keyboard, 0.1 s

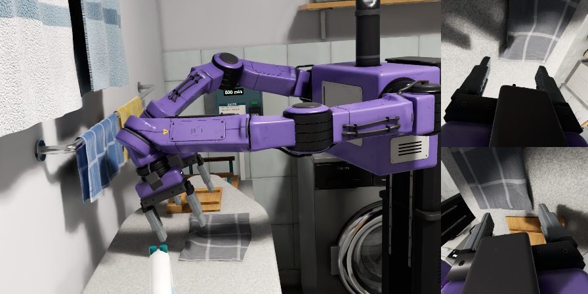R -94 404 1218, 34 94 -2, -94 34 6, 80. L -108 404 997, 34 94 -2, 94 -34 -6, 80. Base. Camera 612, -2 23 97, 100 7 0

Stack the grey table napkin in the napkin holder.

R> d2 r7 L> d2 r7
